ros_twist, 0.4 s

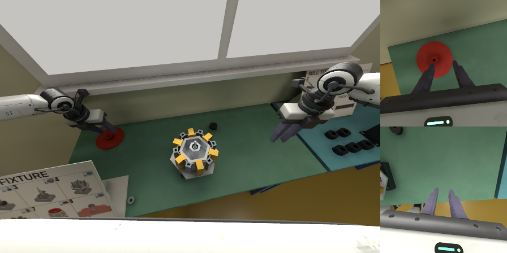R 423 -345 178, 0 0 -100, 0 -100 0, 31. L 509 418 92, 26 1 -97, 13 -99 2, 54. Base. Head 1 52. Camera 145 1 602, 62 1 -79, 2 -100 0

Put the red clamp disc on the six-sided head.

right_twist: {linear: {x: 0.000, y: 0.000, z: 0.000}, angular: {x: 0.00, y: 0.00, z: 0.00}}
right_gripper: {position: 0.031}
left_twist: {linear: {x: 0.015, y: 0.079, z: -0.040}, angular: {x: 0.06, y: 0.01, z: 0.15}}
left_gripper: {position: 0.054}
cmd_vel: {linear: {x: 0.000, y: 0.000}, angular: {z: 0.000}}
head: {pan: 0.00, tilt: 0.00}
